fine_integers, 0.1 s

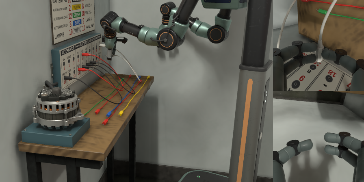R 456 -273 159, 11 -15 -98, 90 43 4, 18, tips 0 -18 130, 12 17 131, -12 17 130. L 596 91 158, 31 -49 -82, -31 76 -57, 7, tips 0 13 129, 12 -10 130, -12 -11 131. Base. Camera -351 1522 501, 46 -83 -30, -87 -49 1
45606,-27258,15866,15847,25035,-973,1798,0,-1810,12979,1151,1689,13082,-1152,1707,13046,59612,9136,15808,-5885,27482,-8419,659,0,1338,12934,1152,-994,13037,-1151,-1068,13107,0,0,0

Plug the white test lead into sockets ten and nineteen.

45605,-27253,15862,15849,25041,-985,1768,0,-1800,12939,1151,1695,13092,-1152,1653,13033,62642,8121,14296,-4890,27476,-8631,0,0,-327,11857,1151,500,12043,-1152,384,12232,2,10,-2
